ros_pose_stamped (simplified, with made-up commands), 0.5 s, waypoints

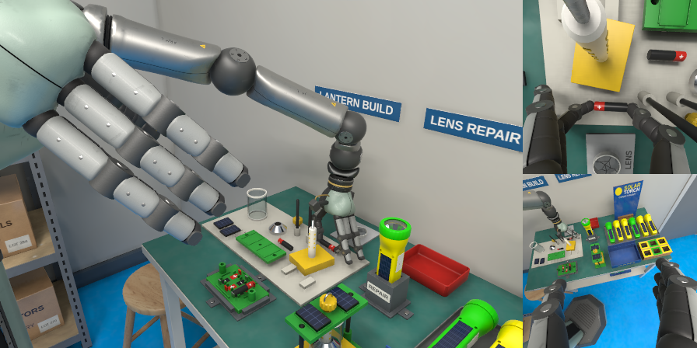R 457 -205 484, 53 43 -73, 60 -80 -3, 126, tips 0 -75 145, 23 74 147, 0 74 147, -23 74 147. L 610 372 30, -13 -12 -98, -69 72 0, 46, tips 0 34 145, 23 -89 140, 0 -30 146, -23 -87 141. Base. Camera 569 -463 587, -14 90 -41, 99 14 -2
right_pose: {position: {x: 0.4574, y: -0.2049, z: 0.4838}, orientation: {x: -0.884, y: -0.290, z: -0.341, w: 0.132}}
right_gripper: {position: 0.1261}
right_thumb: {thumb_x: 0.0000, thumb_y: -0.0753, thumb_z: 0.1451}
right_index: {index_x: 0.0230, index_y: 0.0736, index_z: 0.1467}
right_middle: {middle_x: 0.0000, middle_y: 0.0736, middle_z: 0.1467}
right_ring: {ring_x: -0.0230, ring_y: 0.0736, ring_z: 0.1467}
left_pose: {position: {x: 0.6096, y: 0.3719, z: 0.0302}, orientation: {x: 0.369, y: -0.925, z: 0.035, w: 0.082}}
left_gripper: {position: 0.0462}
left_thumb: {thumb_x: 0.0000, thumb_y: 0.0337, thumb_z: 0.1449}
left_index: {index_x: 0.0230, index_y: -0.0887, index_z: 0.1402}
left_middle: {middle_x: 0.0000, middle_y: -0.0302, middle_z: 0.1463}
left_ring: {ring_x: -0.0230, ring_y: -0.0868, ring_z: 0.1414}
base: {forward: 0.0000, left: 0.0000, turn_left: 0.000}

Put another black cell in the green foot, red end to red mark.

right_pose: {position: {x: 0.4569, y: -0.2044, z: 0.4842}, orientation: {x: -0.884, y: -0.290, z: -0.342, w: 0.131}}
left_pose: {position: {x: 0.5962, y: 0.3607, z: 0.1324}, orientation: {x: 0.221, y: -0.971, z: 0.025, w: 0.087}}
left_gripper: {position: 0.0318}
left_thumb: {thumb_x: 0.0000, thumb_y: 0.0281, thumb_z: 0.1442}
left_index: {index_x: 0.0230, index_y: -0.0916, index_z: 0.1380}
left_middle: {middle_x: 0.0000, middle_y: -0.0219, middle_z: 0.1450}
left_ring: {ring_x: -0.0230, ring_y: -0.0913, ring_z: 0.1377}
base: {forward: 0.0001, left: -0.0001, turn_left: 0.000}
